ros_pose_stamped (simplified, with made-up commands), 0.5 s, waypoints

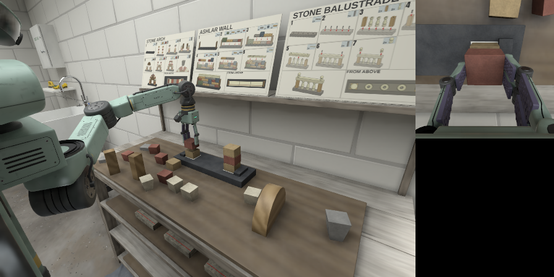R 777 111 131, 0 -1 -100, 1 100 -1, 54. Base. Camera 136 -551 498, 70 61 -37, 63 -77 -7
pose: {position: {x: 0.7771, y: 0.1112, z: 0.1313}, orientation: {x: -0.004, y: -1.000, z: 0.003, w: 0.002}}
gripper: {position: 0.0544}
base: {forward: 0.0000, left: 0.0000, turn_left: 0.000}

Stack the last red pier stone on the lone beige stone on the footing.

pose: {position: {x: 0.7771, y: 0.1114, z: 0.1184}, orientation: {x: -0.004, y: -1.000, z: 0.000, w: -0.002}}
gripper: {position: 0.0484}
base: {forward: -0.0005, left: 0.0003, turn_left: 0.000}
